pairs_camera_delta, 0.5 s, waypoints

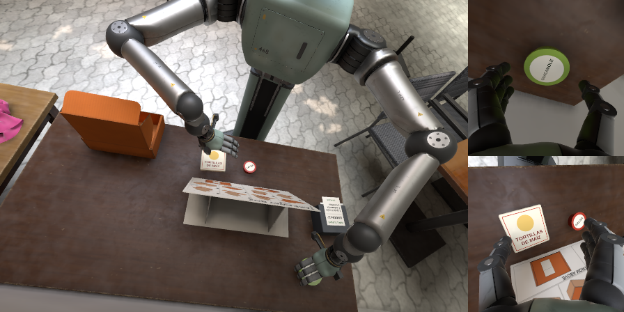R -58 -27 881, 23 31 92, 96 8 -26, 120, tips 0 -69 146, 23 68 147, 0 68 147, -23 69 147. L 289 405 774, -10 66 74, 95 -14 26, 112, tips 0 66 145, 23 -64 147, 0 -64 147, -23 -65 147. Base. Camera 883, 16 -46 -87

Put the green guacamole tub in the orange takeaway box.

R: position x=-24 y=+21 z=+42 rotation rx=-9.1 ry=-23.6 rz=+2.0 grip=+6 thumb thumb_x=+0 thumb_y=-7 thumb_z=-1 index index_x=+0 index_y=+6 index_z=+0 middle middle_x=+0 middle_y=+6 middle_z=+0 ring ring_x=+0 ring_y=+5 ring_z=-1 | L: position x=+0 y=-1 z=+0 rotation rx=-0.1 ry=+0.1 rz=+0.2 grip=+1 thumb thumb_x=+0 thumb_y=+0 thumb_z=+0 index index_x=+0 index_y=+0 index_z=+0 middle middle_x=+0 middle_y=+0 middle_z=+0 ring ring_x=+0 ring_y=+0 ring_z=+0 | base forward=+0 left=+0 turn_left=+0.0
